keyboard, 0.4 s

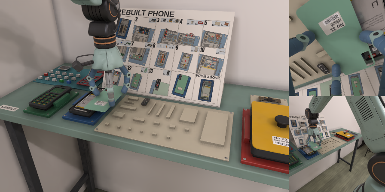R -109 340 638, 1 100 0, -16 0 99, 78, tips 0 -47 146, 42 25 147, -40 21 146. Camera 397, -1 48 88, 100 2 0

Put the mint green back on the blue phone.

> a45 f7 w16 x15
